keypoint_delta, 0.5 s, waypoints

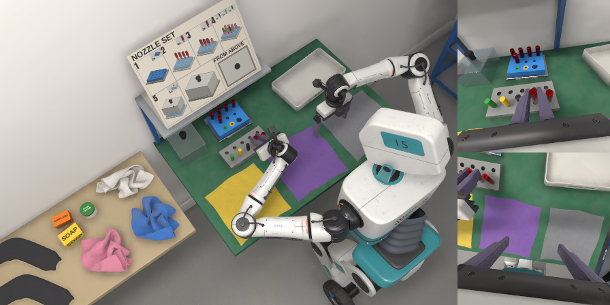R 244 1589 935, 0 100 0, 81 0 58, 128. L -47 1691 945, -45 64 62, 81 0 59, 18. Base. Camera 1763, -8 88 46, 100 9 0

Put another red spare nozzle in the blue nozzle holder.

L478467524494501495505501503 B500500500
